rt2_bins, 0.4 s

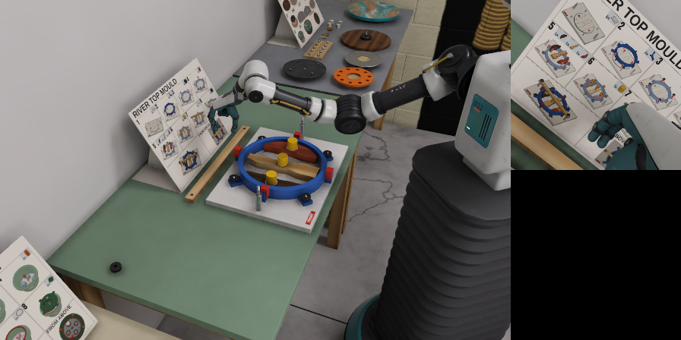R 600 -507 147, 0 1 -100, 83 -56 0, 42, tips 15 18 124, 23 75 126, 6 75 125, -10 40 66, -21 40 59. Base. Camera 861 754 970, -22 -76 -61, -96 28 -1

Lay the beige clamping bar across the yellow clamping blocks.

0 128 128 128 128 128 128 143 128 128 128 128 128 128 128 128 128 128 128 128 128 128 128 166 154 117
